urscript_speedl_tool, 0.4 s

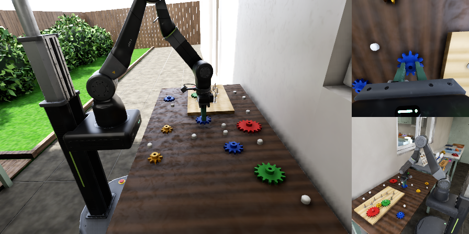R 97 440 834, 0 100 0, 2 0 100, 26. Base. Camera 490, -4 46 89, 100 8 0

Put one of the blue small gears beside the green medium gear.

speedl(in_tool([0.002, 0.181, -0.105, 0.00, -0.01, -0.41]), a=5)
rq_move(255)
set_base([0.000, 0.000, 0.000])
